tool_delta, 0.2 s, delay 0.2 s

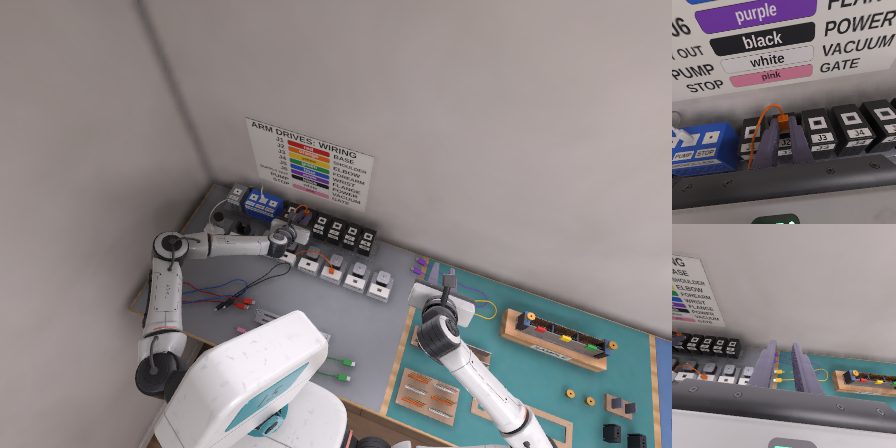R 287 840 365, 31 58 75, 92 0 -38, 27. L -77 1164 724, 30 55 78, 93 0 -36, 17. Base. Camera 1274, 2 86 51, 100 -3 0

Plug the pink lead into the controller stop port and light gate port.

R500500500 L501500496500500500515 B500500500
